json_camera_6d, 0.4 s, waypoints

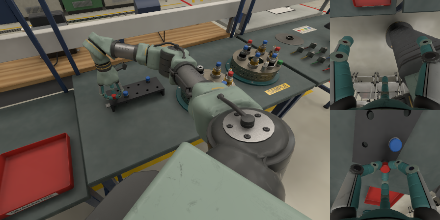R -239 -68 735, 0 66 75, 28 72 -63, 16, tips 0 -16 146, 14 9 146, -14 9 146. L -340 130 175, 0 66 75, 60 -60 53, 142, tips 0 82 147, 71 -41 147, -71 -41 147. Base. Head -53 49. Camera 583, 0 -66 -75
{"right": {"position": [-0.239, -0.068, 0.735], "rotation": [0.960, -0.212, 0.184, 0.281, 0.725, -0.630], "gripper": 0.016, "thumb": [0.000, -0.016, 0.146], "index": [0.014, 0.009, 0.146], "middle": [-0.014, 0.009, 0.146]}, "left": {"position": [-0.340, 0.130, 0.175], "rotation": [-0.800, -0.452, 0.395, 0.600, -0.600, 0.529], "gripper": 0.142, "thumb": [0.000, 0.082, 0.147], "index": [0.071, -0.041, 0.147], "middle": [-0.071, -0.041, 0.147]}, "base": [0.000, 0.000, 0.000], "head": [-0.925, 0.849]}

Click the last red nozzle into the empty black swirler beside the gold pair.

{"right": {"position": [-0.238, -0.102, 0.697], "rotation": [0.960, -0.211, 0.184, 0.281, 0.725, -0.629], "gripper": 0.001, "thumb": [0.000, 0.009, 0.130], "index": [-0.017, -0.009, 0.122], "middle": [0.014, -0.008, 0.123]}, "left": {"position": [-0.340, 0.130, 0.175], "rotation": [-0.800, -0.452, 0.395, 0.600, -0.600, 0.529], "gripper": 0.142, "thumb": [0.000, 0.082, 0.147], "index": [0.071, -0.041, 0.147], "middle": [-0.071, -0.041, 0.147]}, "base": [0.000, 0.000, 0.000], "head": [-0.925, 0.849]}
